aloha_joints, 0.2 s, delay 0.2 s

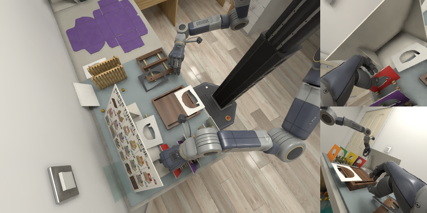R joints -13 -24 35 96 101 -70 -94, 353 -153 95, 40 60 -69, 54 46 71, 20, tips 15 29 124, 24 64 125, 6 64 125, -10 40 66, -22 39 60. L joints 39 51 -61 80 32 -73 22, 606 213 155, -4 0 -100, -100 5 4, 11, tips 15 -34 124, 23 -60 126, 6 -60 125, -10 -41 66, -21 -40 59. Torso joints 654. Base. Camera 640 211 813, -14 -30 -94, -89 46 -1
[0.672, 0.884, -1.067, 1.395, 0.551, -1.267, 0.384, 0.12, 0.015, -0.034, 0.124, 0.023, -0.060, 0.126, 0.006, -0.060, 0.125, -0.010, -0.041, 0.066, -0.021, -0.040, 0.059, -0.233, -0.426, 0.604, 1.684, 1.762, -1.229, -1.646, 0.21, 0.015, 0.029, 0.124, 0.024, 0.064, 0.125, 0.006, 0.064, 0.125, -0.010, 0.040, 0.066, -0.022, 0.039, 0.060, 0.654, 0.000, 0.000, 0.000]

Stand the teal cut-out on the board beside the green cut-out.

[0.673, 0.883, -1.067, 1.396, 0.551, -1.267, 0.385, 0.12, 0.015, -0.034, 0.124, 0.023, -0.060, 0.126, 0.007, -0.060, 0.125, -0.010, -0.040, 0.066, -0.021, -0.039, 0.060, -0.262, -0.329, 0.534, 1.266, 1.938, -1.561, -2.145, 0.21, 0.015, 0.029, 0.124, 0.024, 0.064, 0.125, 0.006, 0.064, 0.125, -0.010, 0.040, 0.066, -0.021, 0.039, 0.060, 0.654, 0.000, 0.000, 0.000]
